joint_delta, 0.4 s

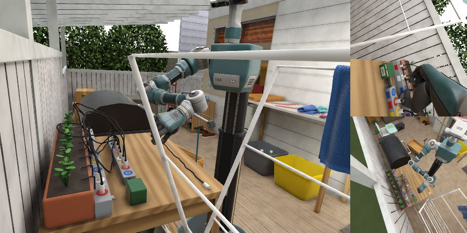R joints 56 21 -83 108 -3 -97 56, 554 5 142, 37 -42 -83, 93 24 29, 10, tips 18 29 106, 18 65 108, 6 44 74, -10 40 66, -21 39 60. Torso joints 810. Base. Camera 1053 484 421, -76 -61 -25, -64 77 6

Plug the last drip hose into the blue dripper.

R444456561489506487611501t500500500i500500500m500500500r500500500l501500500 B500500500
